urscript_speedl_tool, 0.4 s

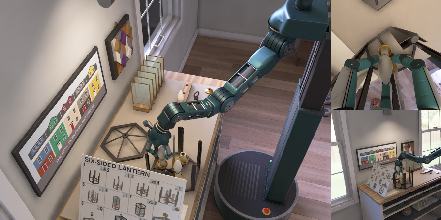R -49 1144 861, 5 100 -1, 98 -5 19, 35, tips 0 -27 153, 22 12 153, -23 13 153. Base. Camera 2116, -2 71 70, 100 3 0

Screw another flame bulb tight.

speedl(in_tool([0.001, 0.000, -0.002, 0.01, 0.01, -0.12]), a=5)
rq_move(196)
set_thumb([0.000, 0.000, -0.002])
set_index([0.000, 0.000, 0.000])
set_middle([0.000, 0.000, 0.000])
set_base([0.000, 0.000, 0.000])
